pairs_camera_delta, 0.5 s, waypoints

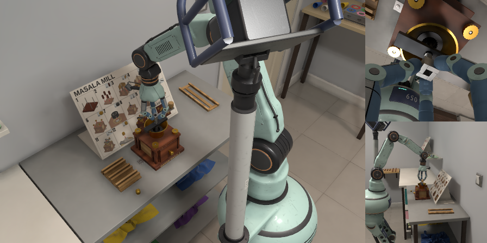R -104 -24 1264, 6 77 64, 73 -47 50, 19, tips 0 -15 145, 17 10 146, -15 9 147. Base. Camera 1049, 2 -73 -68

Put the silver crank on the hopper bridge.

position x=+0 y=+15 z=+14 rotation rx=+0.3 ry=-0.6 rz=-0.5 grip=-15 thumb thumb_x=+0 thumb_y=+7 thumb_z=-3 index index_x=-21 index_y=-6 index_z=-11 middle middle_x=+20 middle_y=-6 middle_z=-10
